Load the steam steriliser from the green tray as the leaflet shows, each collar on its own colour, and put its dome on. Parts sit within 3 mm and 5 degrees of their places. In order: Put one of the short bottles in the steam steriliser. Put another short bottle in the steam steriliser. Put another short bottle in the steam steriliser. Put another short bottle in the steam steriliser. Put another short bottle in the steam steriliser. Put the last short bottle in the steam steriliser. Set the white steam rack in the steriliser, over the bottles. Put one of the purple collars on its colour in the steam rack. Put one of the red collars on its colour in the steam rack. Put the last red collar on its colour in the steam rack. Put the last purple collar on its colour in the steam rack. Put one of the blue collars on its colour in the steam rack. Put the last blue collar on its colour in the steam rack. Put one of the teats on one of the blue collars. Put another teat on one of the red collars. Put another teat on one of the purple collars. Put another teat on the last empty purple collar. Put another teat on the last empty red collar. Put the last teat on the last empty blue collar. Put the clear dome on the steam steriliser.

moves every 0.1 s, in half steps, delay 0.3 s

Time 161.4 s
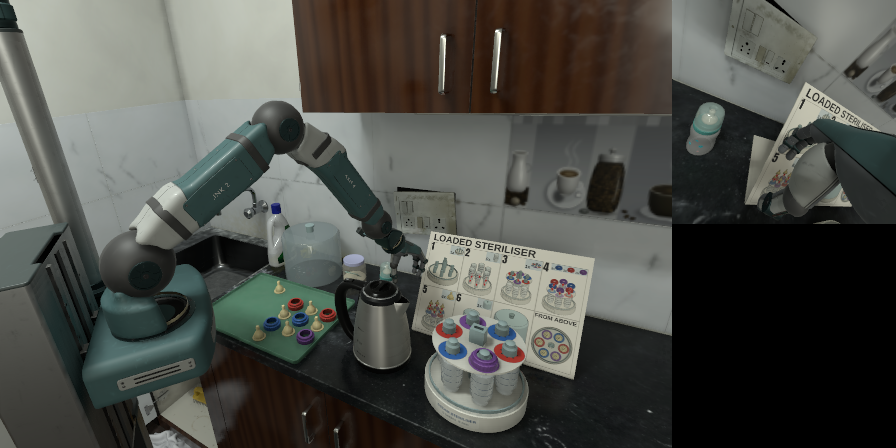C522 R541643495497599510587497550061t515509624i524585625m506585626e474525438

R398532534508496507500
R396532527508496507500
R396534521506494506500
R396538515506492506500
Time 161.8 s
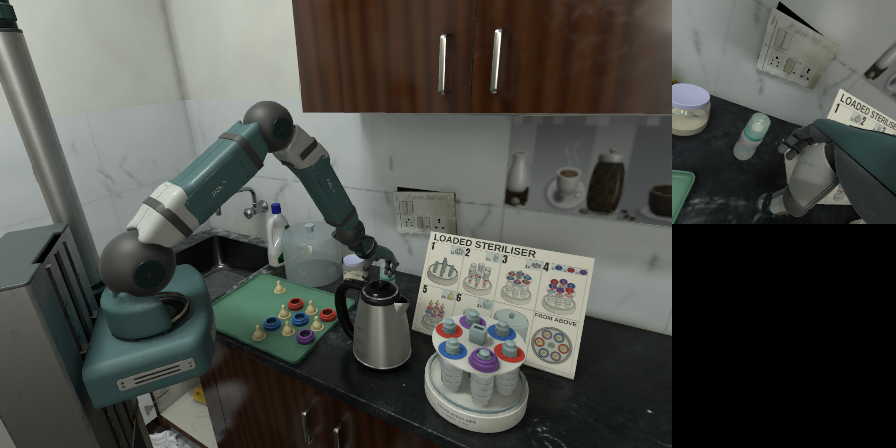C522 R518650505491598518586498551061t515509624i524585625m506585626e468525445

R397542506504492506500
R409548502503492505500
R427556497501492503500
R453554497501494503500
